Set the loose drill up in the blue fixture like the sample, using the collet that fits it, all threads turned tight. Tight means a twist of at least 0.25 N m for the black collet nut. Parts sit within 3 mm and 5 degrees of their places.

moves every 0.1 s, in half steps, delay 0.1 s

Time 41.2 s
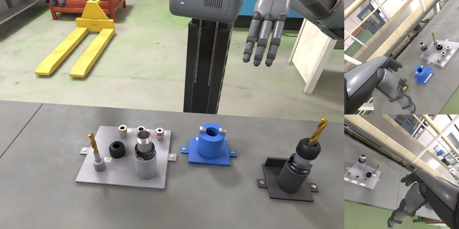C541 R437544418500600500464500407096t517487622i529606624m506607625r482607621e412540510 L550561381500600500536500593096t517513622i529394623m506393625r482393621e629563434

hold
B503500494
B510500479
B518499461
R492504497 L491502495 B523499450
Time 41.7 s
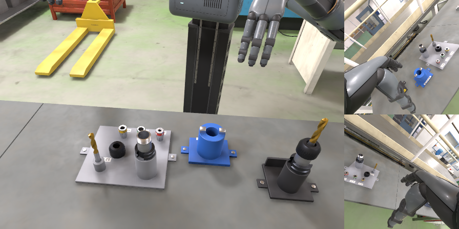C541 R433543420500600499460499408096t517487622i529606624m506607625r482607621e411540511 L545561379500600500540500592096t517513622i529394623m506393625r482393621e626563430

B522499454
B515499469
hold
R515492506 L515496506
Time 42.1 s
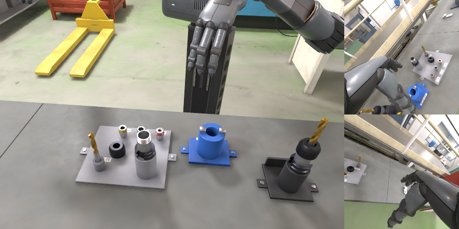C541 R415545425501600500449500414096t517487622i529606624m506607625r482607621e406540521 L520562371501600501551499586096t517513622i529394623m506393625r482393621e609563412

hold
hold
L494502497
hold
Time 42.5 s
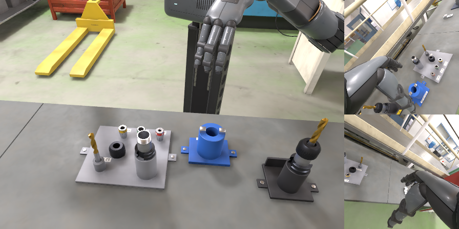C541 R418544425500600499450500413096t517487622i529606624m506607625r482607621e406540521 L524561372500600500550500587096t517513622i529394623m506393625r482393621e610563412

hold
hold
hold
hold
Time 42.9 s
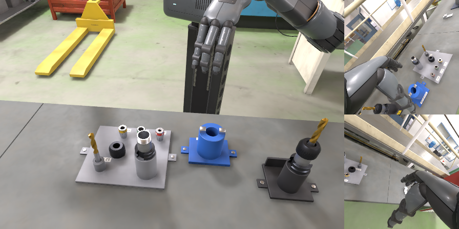C541 R418544425500600499450500413096t517487622i529606624m506607625r482607621e406540521 L524561372500600500550500587096t517513622i529394623m506393625r482393621e609563412

hold
Lr500504501
Lr502523500
Lr505557482
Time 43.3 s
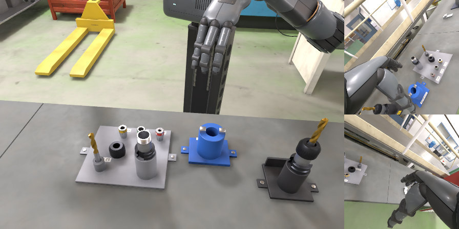C541 R417544425500600500450500413096t517487622i529606624m506607625r482607621e406540521 L523561372500600500550500587096t517513622i529394623m506393625r483401622e609563412

Lr504559456
Lr502538451
hold
hold
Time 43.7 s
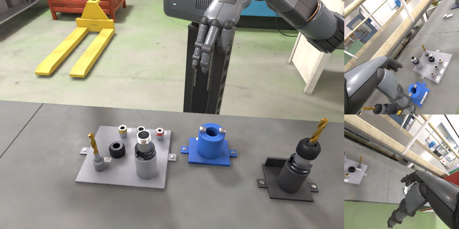C541 R417544425500600500450500413096t517487622i529606624m506607625r482607621e406540521 L523561372500600500550500587096t517513622i529394623m506393625r487460576e609563412

Lr500500494
L498502496500496500500t500496501i500503501m500504500
L484510486500488500500t500491502i499509501m500509500
L469520476500478500500t500490501i499511501m500512500r500500499
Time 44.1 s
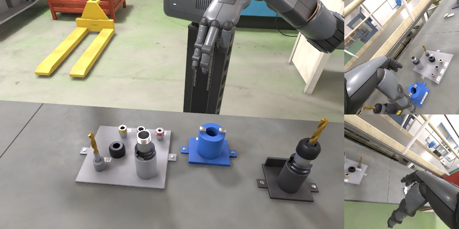C541 R418544425500600500450500413096t517487622i529606624m506607625r482607621e406540521 L523562372500600500548500588096t517511623i529396624m506395625r487460568e609563412

L457528467500470500500t500488501i499512500m500512500
L453530462500466500500t500488500i499511500m500512500
L452530460500464500500t500489500i499511500m500512500
L453532462498464500500t500496500i500501500m500503500
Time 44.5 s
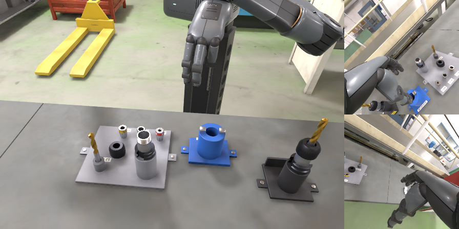C541 R417544425500600500450500413096t517487622i529606624m506607625r482607621e406540521 L514567364501600501527499596068t517496624i527412625m506411625r487460567e600563407

L453532462498466500500t500488500i500506500m500506500r500500498
L453532462498466502500t500498500i500503500m500503500r500500499
L453532462498464502500t500497500i500504500m500504500
L453532462500464500500t500491499i500505500m500506499
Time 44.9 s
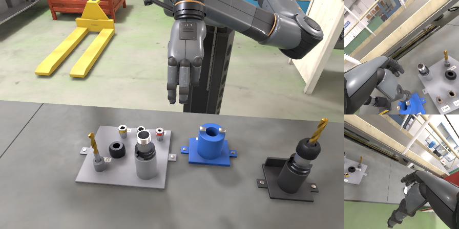C541 R417544425500600500450500413096t517487622i529606624m506607625r482607621e406540521 L503575356500600500500500600054t517488624i527418625m506418625r487460566e585564404

L453532462500466500500t500501500i500501500m500501500
L453532462498466500500t500501500r500500501
L453532462498464500500
L455528464500466500500
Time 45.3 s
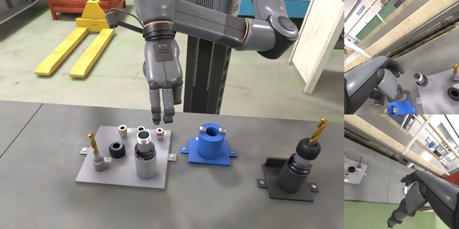C541 R417544425500600500450500413096t517487622i529606624m506607625r482607621e406540521 L493581347500600500474500597051t517487624i527419625m506419625r487460567e569563403

L462524471500472500500
L473518479498480500500
L489510489
hold
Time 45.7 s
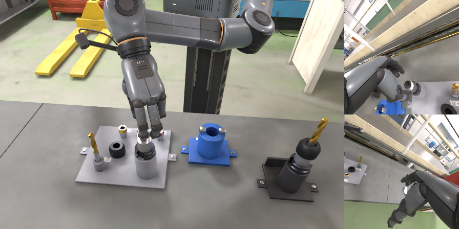C541 R417544425500600500450500413096t517487622i529606624m506607625r482607621e406540521 L486586341501600500456500590052t517487624i527419625m506419625r487460567e554561405

hold
L502500500500500502500
hold
L500504500t500496500i500504500m500504500
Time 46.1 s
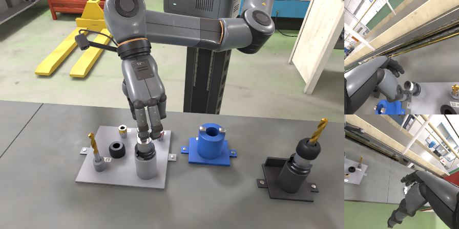C541 R418544425500600500450500413096t517487622i529606624m506607625r482607621e406540521 L486586341500600500456500590052t517487624i527419625m506419625r487460567e553561405

L502518500t500495500i500505500m500505500
L504532499i500505500m500505500
L502538500t500496500i499505500m500505500
L500536500t500496500i499506500m500505500e506510501
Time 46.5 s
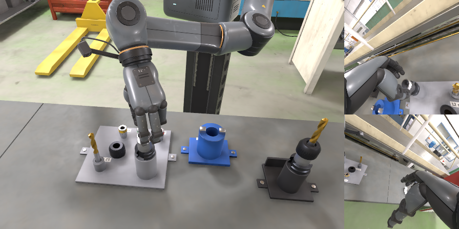C541 R417544425500600500450500413096t517487622i529606624m506607625r482607621e406540521 L486591341500600500456500590042t517483624i526424625m506424625r487460567e554562405

L500534500t500496500i499506500m500505500
L500526500t500496500i499506500m500505500
L500516500t500496500i499506500m500505500
Lt500495500i499506500m500505500
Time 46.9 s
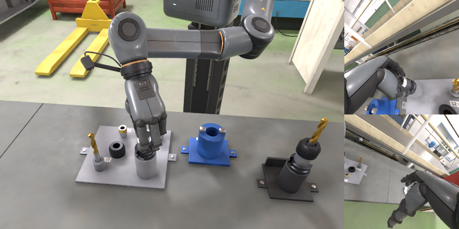C541 R417544425500600500450500413096t517487622i529606624m506607625r482607621e406540521 L486597341500600500456500590031t517478624i525431625m506430625r487460567e555565406

Lt500500499i499506500m500505500
Li500502500m500505500
Lt500491498i500505498m500503498r500500499
Lt502477494i499511496m500508496r500500497
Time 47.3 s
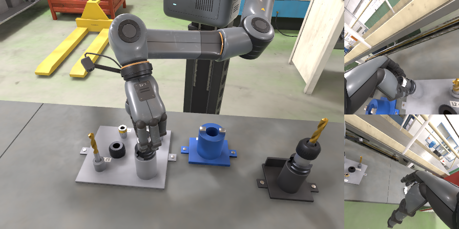C541 R417544425500600500450500413096t517487622i529606624m506607625r482607621e406540521 L486598341500600500456500590027t517478623i525435625m506435625r487460567e555565406

Lt503467489i499516494m500512494
Lt504467488i499516494m500514494r500500497
L502498500500498500500t503472491i499514495m500512495r500500497
Lt503478494i499512496m500509496r500500497
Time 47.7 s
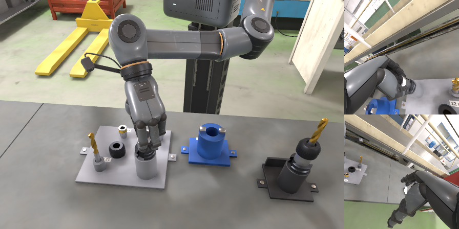C541 R417544425500600500450500413096t517487622i529606624m506607625r482607621e406540521 L486598341500600500456500590023t516475623i525436625m506435624r487460563e555565406

Lr500500497
Lr500500497
hold
Lr500499498
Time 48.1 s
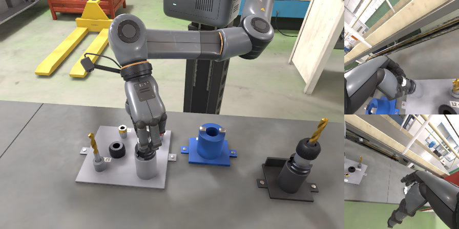C541 R417544425500600500450500413096t517487622i529606624m506607625r482607621e406540521 L486598341500600500456500590023t516475623i525436625m506435624r487460559e555565406

hold
hold
L502496502t503477493r500499499
hold
hold
Lr500499499
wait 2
L502488500
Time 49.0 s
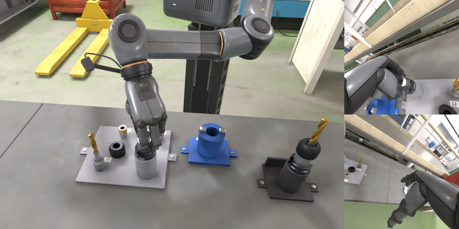C541 R417544425500600500450500413096t517487622i529606624m506607625r482607621e406540521 L486598341500600500456500590023t517475623i525436625m506435624r486457557e555565406

L502476500
L500458500500508500500t503475492i499513496m500511496
L500440502500516500500t504471491i499515495m500512495
L502432504498524500500t504468489i499517494m500514494
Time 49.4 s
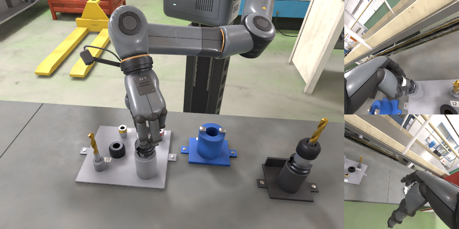C541 R417544425500600500450500413096t517487622i529606624m506607625r482607621e406540521 L486593340500600501459499591023t517475623i525436625m506435624r486457557e555564405

L502432504498532502500
L511438505500534500500
L521444509500534500500e551484489
L537456517500534500500
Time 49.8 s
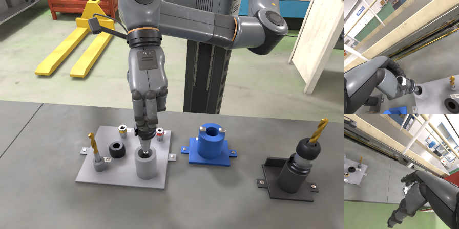C541 R417544425500600500450500413096t517487622i529606624m506607625r482607621e406540521 L488580341500600500481500598023t517474623i525436625m506435624r486457557e561560403

L549468522500534500500
L554478525500534500500
L556482525500534500500
L556486525500534500500
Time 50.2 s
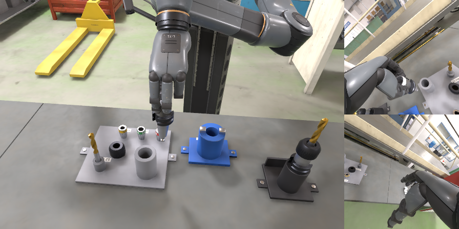C541 R417544425500600500450500413096t517487622i529606624m506607625r482607621e406540521 L498574346500600500507500600023t517474623i525436625m506435624r486457557e576560402

L558488525500534500500
L558490527502536500500
L556492527502536500500e578496522
L556494525500534500500
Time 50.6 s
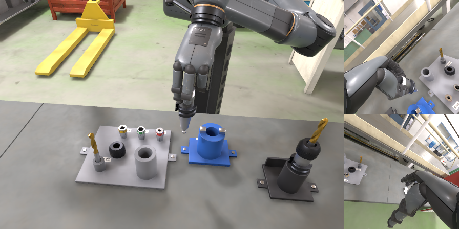C541 R417544425500600500450500413096t517487622i529606624m506607625r482607621e406540521 L510573351500600500533500594023t517474623i525436625m506435624r486457557e594562405

L558496525500534500500
L556500525500534500500
L556504525500534500500
L547508520500530500500
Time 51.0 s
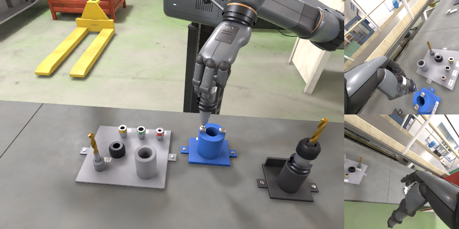C541 R417544425500600500450500413096t517487622i529606624m506607625r482607621e406540521 L524574357499600500559501581023t517474623i525436625m506435624r486457557e614561414

L534510516502524500500
L517506510502514498500
L504500503
L500496500500500500500
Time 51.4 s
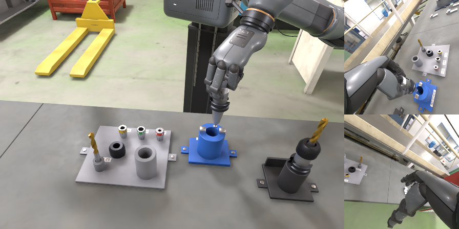C541 R418544425500600500450500413096t517487622i529606624m506607625r482607621e406540521 L529576359500600500568500573023t517474623i525436625m506435624r486457557e618562418

hold
hold
L499512504500504500500
L497536504500508500500
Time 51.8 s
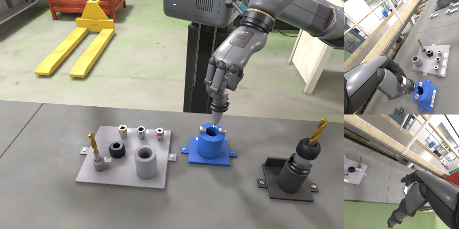C541 R417544425500600500450500413096t517487622i529606624m506607625r482607621e406540521 L529576359500600500568500573023t517474623i525436625m506435624r486457557e619562418

L494554503500510500500
L494558501500508500500
L496552502500506500500
L498540502
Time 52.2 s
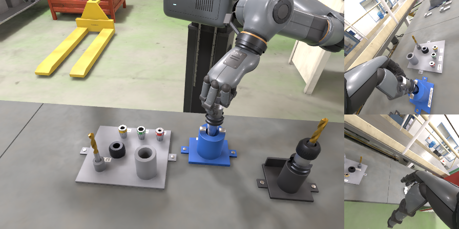C541 R417544425500600500450500413096t517487622i529606624m506607625r482607621e406540521 L527589359500600501573499569023t517474623i525436625m506435624r486457557e619566420

L500528502
L500518502
L500514502
L500512502
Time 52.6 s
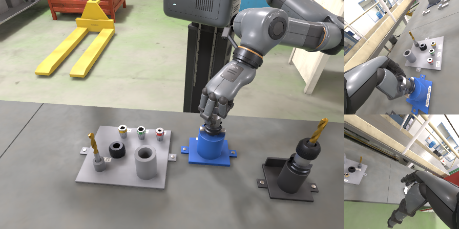C541 R417544425500600500450500413096t517487622i529606624m506607625r482607621e406540521 L527595359500600501573500568023t517474623i525436625m506435624r486457557e620569422

L500508502
hold
hold
hold
hold
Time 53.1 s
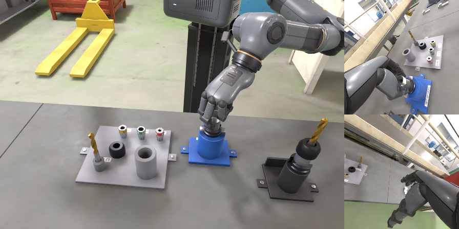C541 R417544425500600500450500413096t517487622i529606624m506607625r482607621e406540521 L527597359500600501573500568023t517474623i525436625m506435624r486457557e620570422

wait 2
L498494500
hold
L498496502
hold
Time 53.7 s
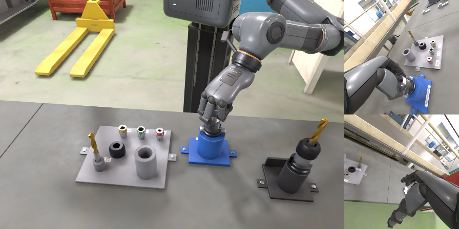C541 R418544425500600500450500413096t517487622i529606624m506607625r482607621e406540521 L527597359500600501573500568023t517474623i525436625m506435624r486457557e620570422

L498500500t503472490i499516494m500513494
Lt501487497i499507498m500506498
L500496500t500501500i500499500m500499500
L500480500
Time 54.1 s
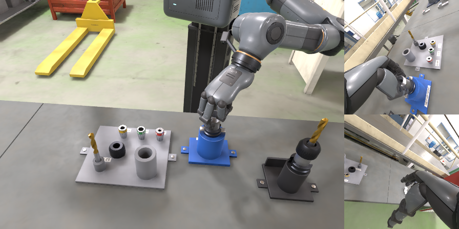C541 R418544425500600500450500413096t517487622i529606624m506607625r482607621e406540521 L527597360500600501573500568023t517475623i525436625m506435624r486457557e620570422

L498456502500502500500t500501500i500498500m500498500
L483450506500506500500t500501500i500498500m500498500
L459458509500506500500t500502500i500496500m500496500
L433486513500508500500t500507500i501490500m500491500r500502504
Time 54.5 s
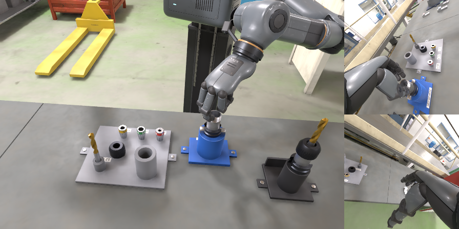C541 R418544425500600500450500413096t517487622i529606624m506607625r482607621e406540521 L526590360500600500575500567028t517478624i525434625m506433624r486457557e619568420

L415512517500508500500t500505500r500502506
L410528518500508500500r500502507
L412534518500508500500r500500506
L412538520498508500500r500500504
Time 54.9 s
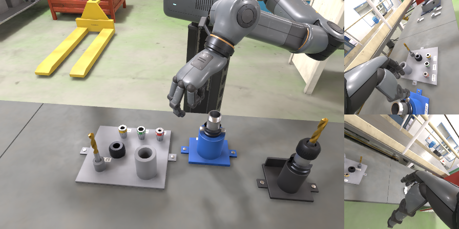C541 R417544425500600500450500413096t517487622i529606624m506607625r482607621e406540521 L509591363500600501578500562042t516483624i526424625m506424624r487460562e607570413

L412538520498508500500
L412540520500508502500t500499500
L414540519500508502500r500500501
L414542519500508502500
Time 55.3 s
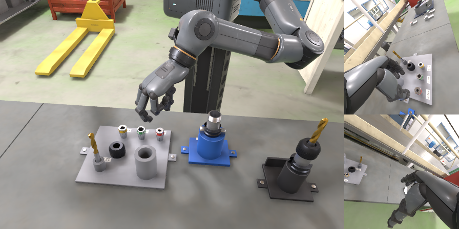C541 R417544425500600500450500413096t517487622i529606624m506607625r482607621e406540521 L490599367500600500582500557043t516483624i526424625m506424624r487460566e592575410

L415542517498508500500
L427538515498508500500
L445528513
L467516508500502502500
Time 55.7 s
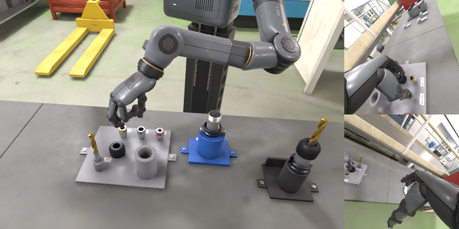C541 R417544425500600500450500413096t517487622i529606624m506607625r482607621e406540521 L472608371501600500585499552042t517482624i526424625m506424624r487460567e577579409

hold
hold
hold
hold
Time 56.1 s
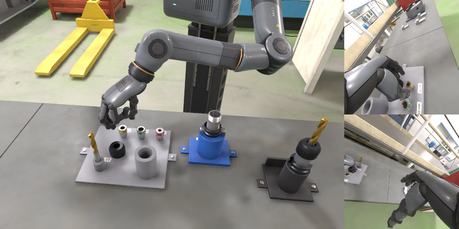C541 R417544425500600500450500413096t517487622i529606624m506607625r482607621e406540521 L468610372500600500586500551042t517482624i526424625m506424624r487460567e574579409

L500500498
L502502498
hold
hold
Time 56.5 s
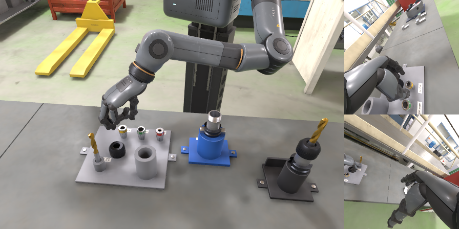C541 R417544425500600500450500413096t517487622i529606624m506607625r482607621e406540521 L468610372500600500586500551042t517482624i526424625m506424624r487460567e574579409

hold
hold
L496516501t500496500i500504500m500504500
L494532503t500495500i500505500m500505500
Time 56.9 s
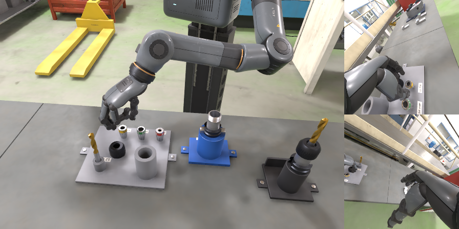C541 R417544425500600500450500413096t517487622i529606624m506607625r482607621e406540521 L468611372500600500586500551042t517482624i526424625m506424624r487460567e574580409

L496538502t500495500i500505500m500505500
L498532500t500496500i499505500m500505500
L500520500t500496500i499505500m500505500
Lt500496500i499505500m500505500
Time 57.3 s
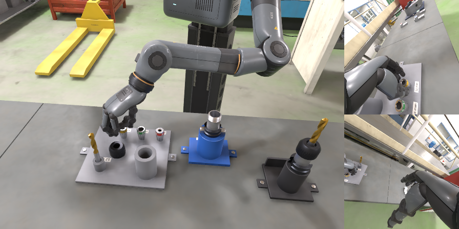C541 R417544425500600500450500413096t517487622i529606624m506607625r482607621e406540521 L467618372500600500586500551028t517476624i525431625m506432624r487460567e573582411

Lt500495500i499506500m500505500
Lt500495500i499506500m500505500
Lt500495500i499506500m500505500
Lt500500499i500501500m500505500
